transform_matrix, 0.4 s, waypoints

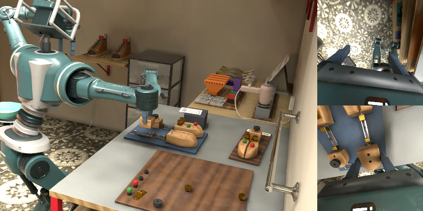R 371 -307 103, 0 1 -100, -90 -43 0, 57. L 301 289 316, 0 0 -100, 0 -100 0, 110. Base. Camera -756 -1481 728, 68 66 -32, 72 -69 7
right matrix: 0.432 -0.902 -0.002 0.371 -0.902 -0.432 0.014 -0.307 -0.013 -0.004 -1.000 0.103; gripper: 0.057
left matrix: 1.000 0.000 0.000 0.301 0.000 -1.000 0.000 0.289 0.000 0.000 -1.000 0.316; gripper: 0.110
base: 0.000 0.000 0.000

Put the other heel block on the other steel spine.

right matrix: 0.432 -0.902 -0.003 0.371 -0.902 -0.432 0.013 -0.307 -0.013 -0.003 -1.000 0.070; gripper: 0.046
